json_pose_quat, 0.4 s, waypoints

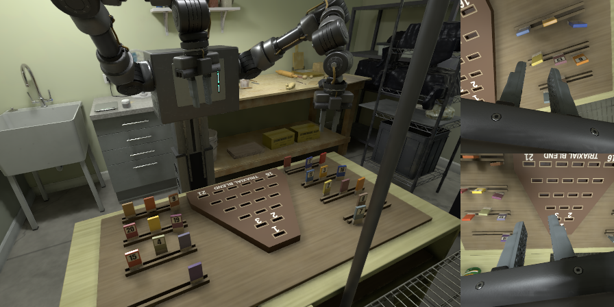R 456 -109 392, 0 4 -100, -20 98 4, 29. L 533 304 255, 0 0 -100, 57 82 0, 29. Base. Camera 1085 -324 571, -80 38 -46, 44 90 -4
{"right": {"position": [0.456, -0.109, 0.392], "rotation": [0.003, -0.099, 0.995, 0.022], "gripper": 0.029}, "left": {"position": [0.533, 0.304, 0.255], "rotation": [0.002, -0.298, -0.955, 0.001], "gripper": 0.029}, "base": [0.000, 0.000, 0.000]}

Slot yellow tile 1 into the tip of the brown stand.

{"right": {"position": [0.471, -0.209, 0.315], "rotation": [0.047, -0.418, 0.903, 0.092]}, "left": {"position": [0.580, 0.286, 0.177], "rotation": [0.002, -0.602, -0.799, -0.001]}}
